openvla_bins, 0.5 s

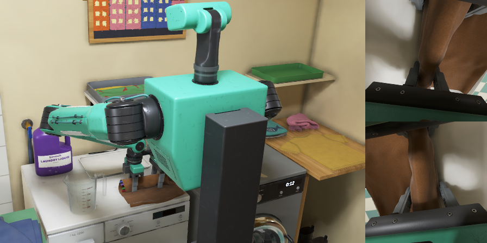R -114 265 1919, -16 94 31, -48 -35 80, 56. L -214 280 1875, -9 93 37, 46 36 -81, 28. Base. Camera 991, 5 -93 -38

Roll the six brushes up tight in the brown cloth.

126 126 132 129 128 127 108 128 128 128 128 128 128 62 128 128 128
